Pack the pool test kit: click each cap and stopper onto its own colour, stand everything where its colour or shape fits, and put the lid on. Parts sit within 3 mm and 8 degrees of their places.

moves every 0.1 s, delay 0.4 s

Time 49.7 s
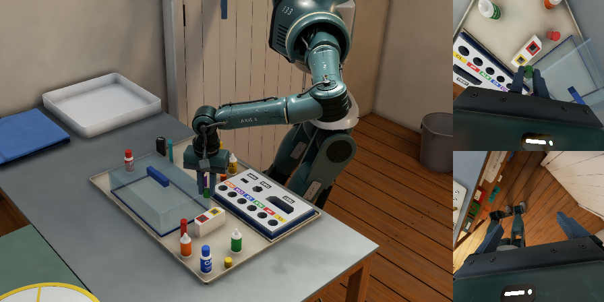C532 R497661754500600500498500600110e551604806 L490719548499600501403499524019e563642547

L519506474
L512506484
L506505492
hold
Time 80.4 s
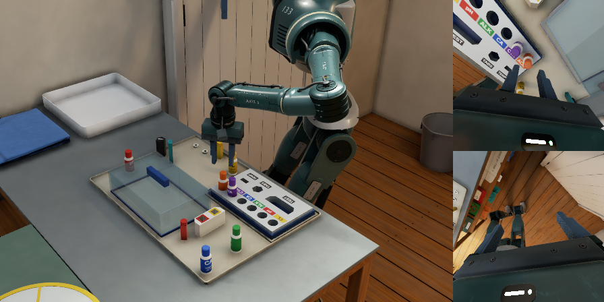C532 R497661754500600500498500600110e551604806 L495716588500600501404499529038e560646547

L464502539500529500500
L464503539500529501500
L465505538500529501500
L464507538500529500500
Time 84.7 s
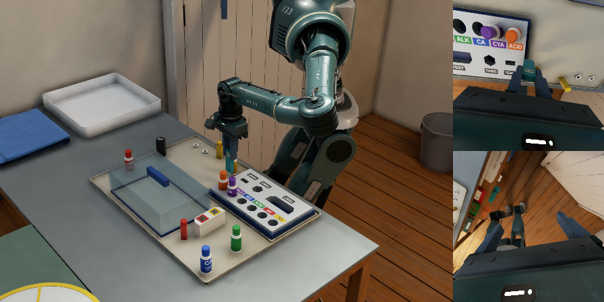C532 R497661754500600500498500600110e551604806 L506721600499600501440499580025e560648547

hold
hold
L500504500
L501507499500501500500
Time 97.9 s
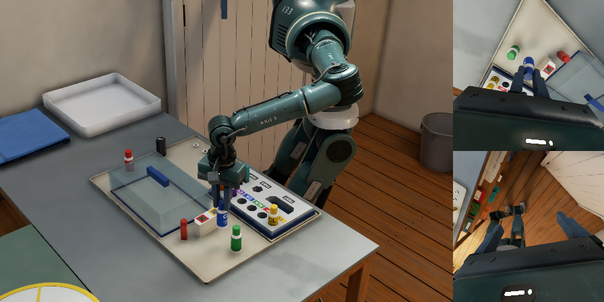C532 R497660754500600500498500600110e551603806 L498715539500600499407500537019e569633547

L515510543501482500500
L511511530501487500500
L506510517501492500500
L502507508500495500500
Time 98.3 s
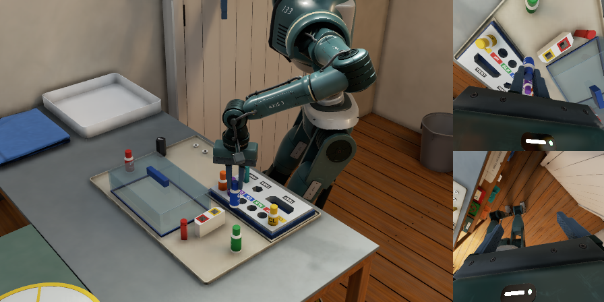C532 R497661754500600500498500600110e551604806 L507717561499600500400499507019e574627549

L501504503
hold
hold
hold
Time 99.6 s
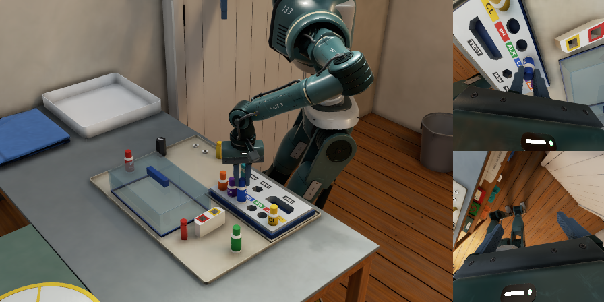C532 R497661754500600500498500600110e551604806 L510724570500600501400500493019e571630548

hold
hold
L500501500500500500513
hold
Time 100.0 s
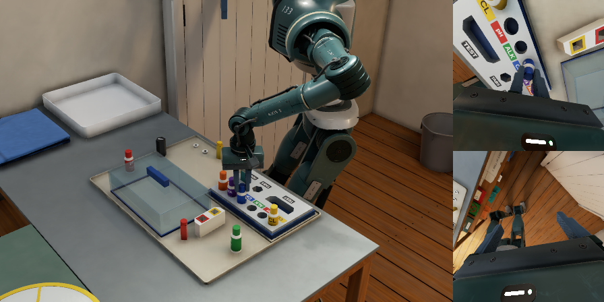C532 R497661754500600500498500600110e551604806 L510728570500600501400501493019e570632548

hold
hold
L500498500
L499486500
L495475502499500501500
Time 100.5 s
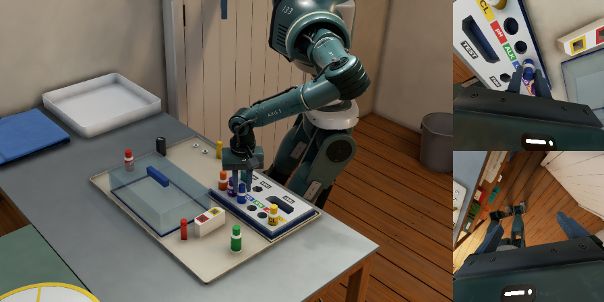C532 R497661754500600500498500600110e551604806 L510729570500600501400500493032e570632548

L479478511
L463488520
L454496524
L452498525
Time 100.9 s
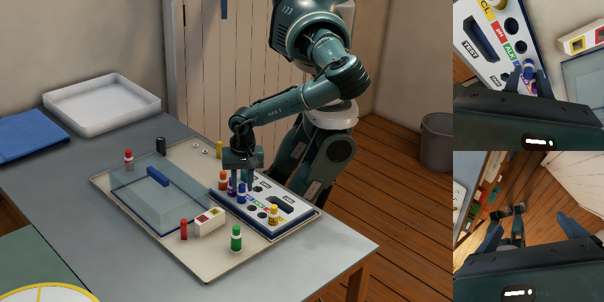C532 R497661754500600500498500600110e551604806 L510725570500600501400500493032e571630548

L452499525
L452499525
L452500525e453534517
L452500525e452528521
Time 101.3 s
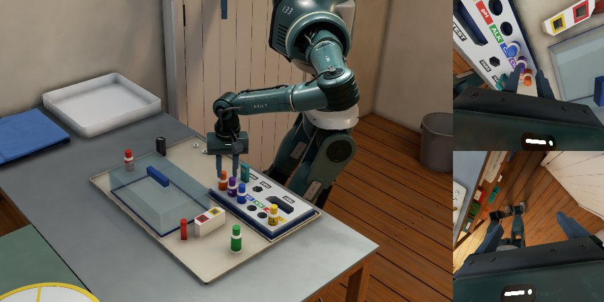C532 R497661754500600500498500600110e551604806 L495720579500600501400500493032e559647547

L453500524e453523525
L453500525
L452500525
L452500525
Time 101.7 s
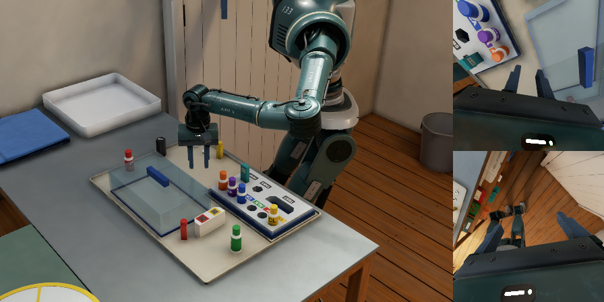C532 R497661754500600500498500600110e551604806 L474719590500600500400500493032e539664555

L453501525
L454501524
L453502524
L454503524
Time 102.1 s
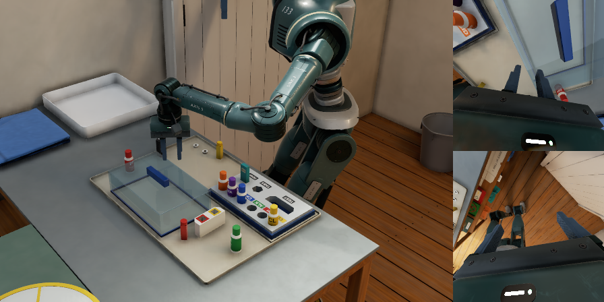C532 R497660754500600500498500600110e551604806 L454719601500600500400500493032e519670568

L461504520
L471504514
L482504508
L490503504
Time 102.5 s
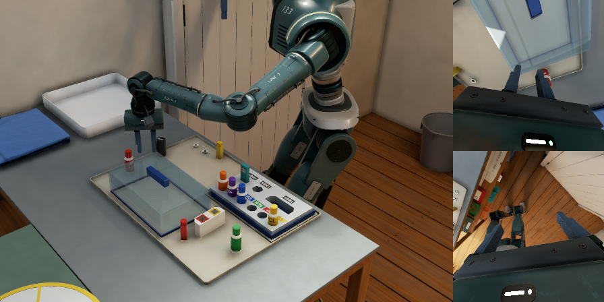C532 R497661754500600500498500600110e551604806 L437719610500600500400500493032e507670581

L496502501
hold
hold
hold
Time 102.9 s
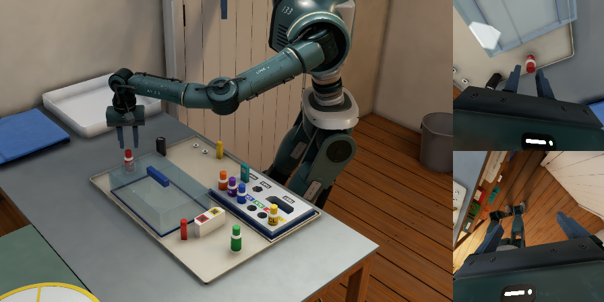C532 R497661754500600500498500600110e551604806 L425721618500600500400500493032e497667596

L500509500
L500516500
L501519500
L501515500
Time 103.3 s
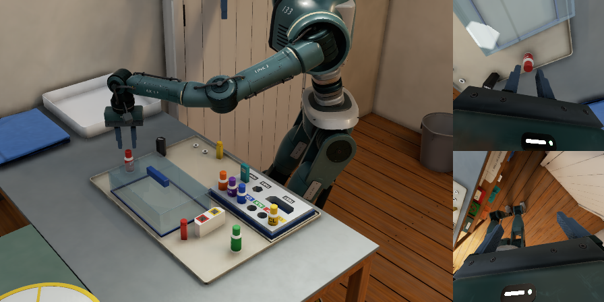C532 R497661754500600500498500600110e551604806 L424721618500600499400500493032e497667597

L500509500
hold
hold
hold
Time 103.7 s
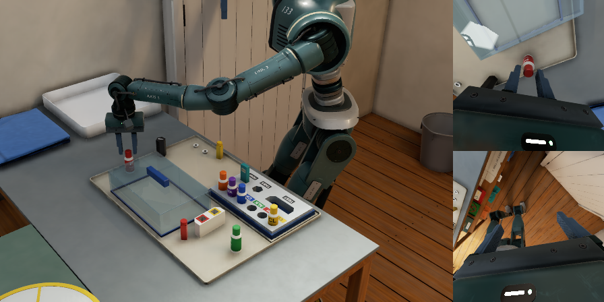C532 R497661754500600500498500600110e551604806 L424728618500600500400500493032e497669599

L500500499500500500468
hold
hold
hold
hold
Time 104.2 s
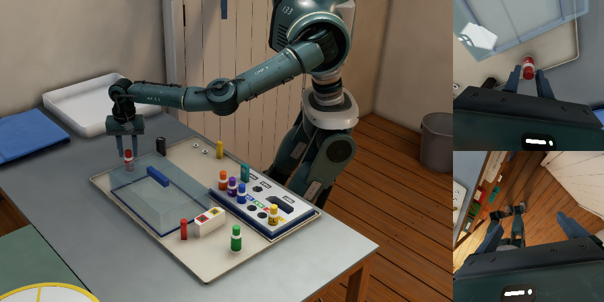C532 R497661754500600500498500600110e551604806 L424729618500600500400500493029e497669599

hold
L500492500e500494495
L501477500
L504462498
L510453494
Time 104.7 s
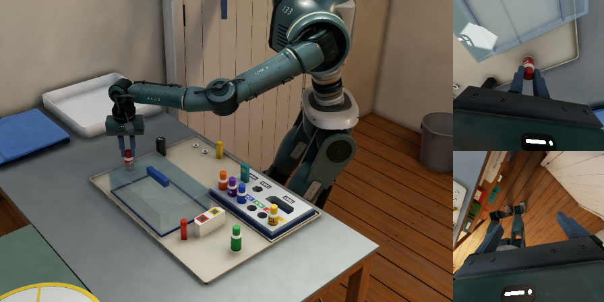C532 R497661754500600500498500600110e551604806 L424729618500600500400500493019e497669599

L518451489
L527455484
L535467479
L543482474e532500458
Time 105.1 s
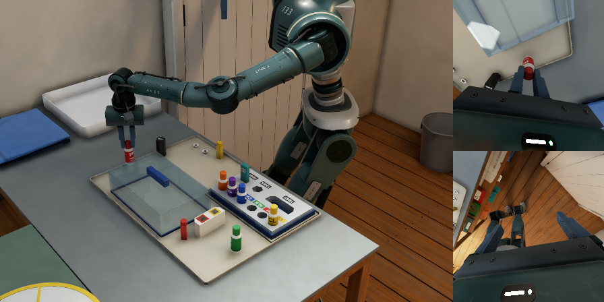C532 R497661754500600500498500600110e551604806 L425715617499600500400499493019e498665593

L548494471e538501457
L548499471501500499500
L549501471
L549501471
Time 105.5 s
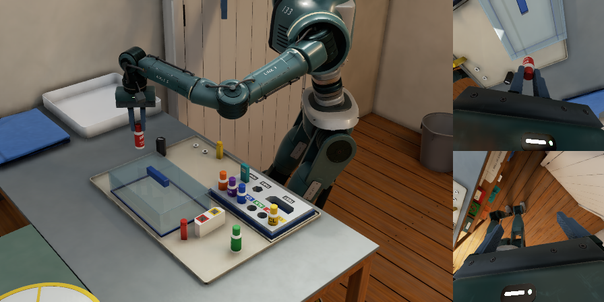C532 R497661754500600500498500600110e551604806 L439701608499600499400499493019e507663577

L548501471
L548501471
L549500471
L548500471
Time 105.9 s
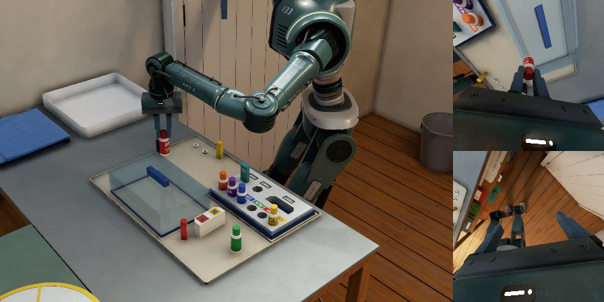C532 R497661754500600500498500600110e551604806 L459700595499600500400499493019e526662561

L548500471
L548500471
L548502471
L548505471
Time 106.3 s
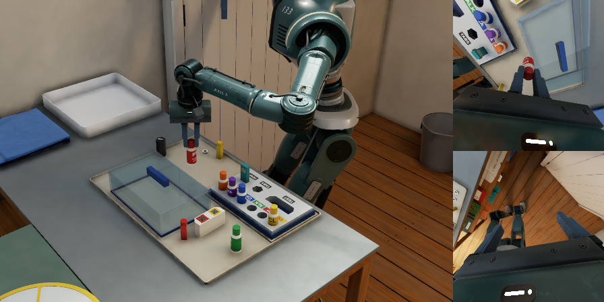C532 R497661754500600500498500600110e551604806 L479701582499600501400499493019e548653550

L547508472e546453511
L546513471e539461514
L543520472
L540528475
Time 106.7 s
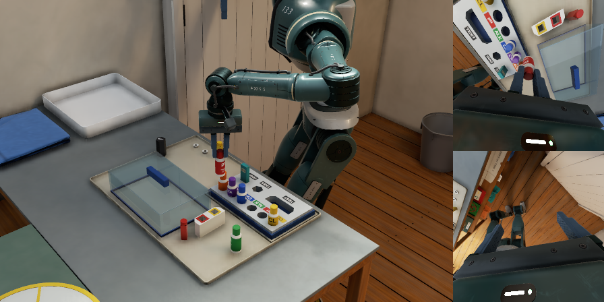C532 R497661754500600500498500600110e551604806 L500702569499600501400499493019e571631548

L532532481
L521530488
L510522493
L503513498
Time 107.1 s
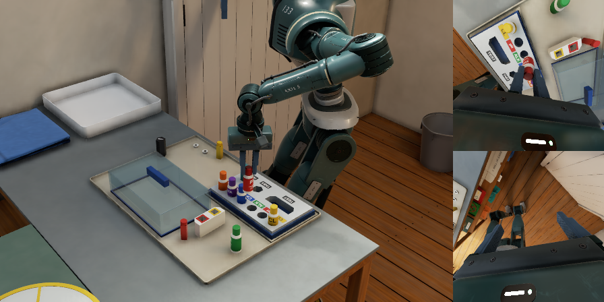C532 R497661754500600500498500600110e551604806 L518710558499600501400499493019e584618553

L501507499
hold
hold
hold
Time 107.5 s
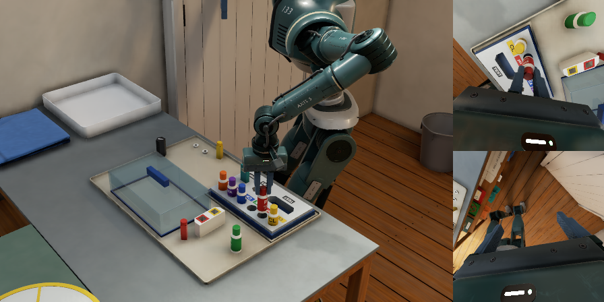C532 R497661754500600500498500600110e551604806 L524720554500600501400500493019e584617553

L500502501
L500505501
L500507500
L500507499
L500508500
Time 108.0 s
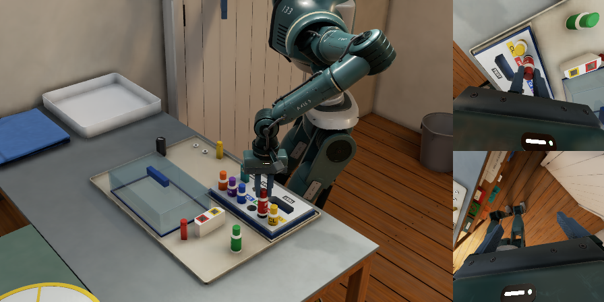C532 R497661754500600500498500600110e551604806 L524721554500600501400500493019e583618553

L500510500
L500512500
L500512500499500501500
hold
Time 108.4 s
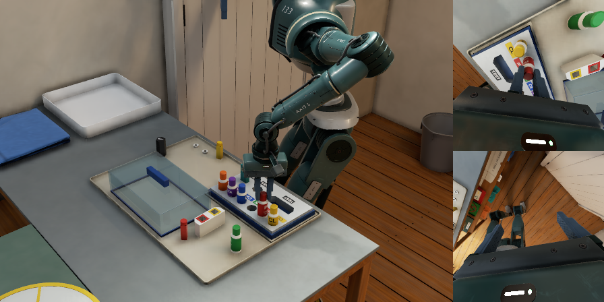C532 R497661754500600500498500600110e551604806 L524724554500600501400500493019e582619552

L500502501500500500500
hold
hold
L500501500500500500513
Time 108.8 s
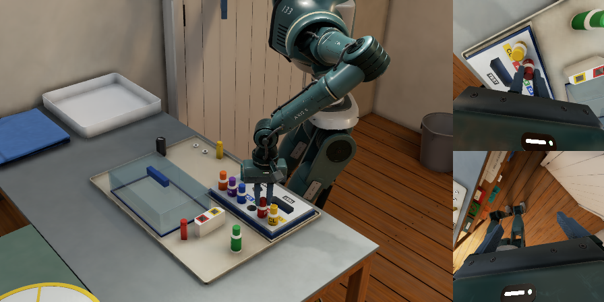C532 R497661754500600500498500600110e551604806 L524728554499600500400499493019e580621551

hold
hold
hold
L500494500
